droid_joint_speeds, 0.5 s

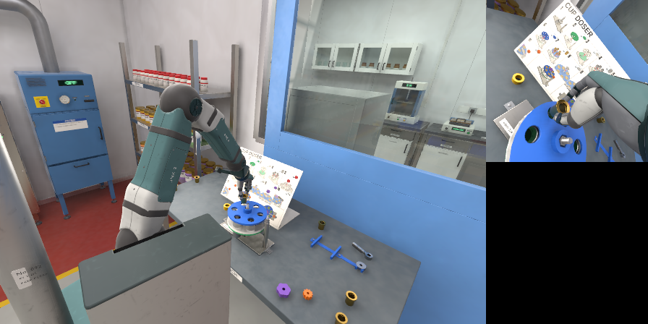R joints 68 21 118 5 0, 275 -484 175, 0 1 -100, 38 -93 -1, 18, tips 15 24 124, 15 68 126, 6 45 63. Torso joints 718. Base. Camera -417 87 729, 72 -57 -40, -61 -79 5

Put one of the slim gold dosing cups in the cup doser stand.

[0.00, 0.02, 0.00, -0.02, 0.02, 0.98, 0.000, 0.000, 0.000, 0.000, 0.000, 0.000, 0.000, 0.000, 0.000, 0.000, 0.000, 0.000, 0.000]
